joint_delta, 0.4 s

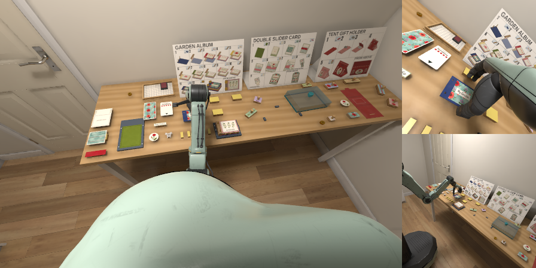R joints 20 23 109 6 -94 -8, 652 -163 75, 1 -1 -100, 99 -17 1, 89, tips 19 2 149, 31 110 150, 8 110 150, -13 49 80. Torso joints 553. Base. Head -19 58. Camera 96 -23 720, 51 -18 -84, -33 -94 0

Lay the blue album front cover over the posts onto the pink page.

R487499482494524509501i500500500m500500500r500500500
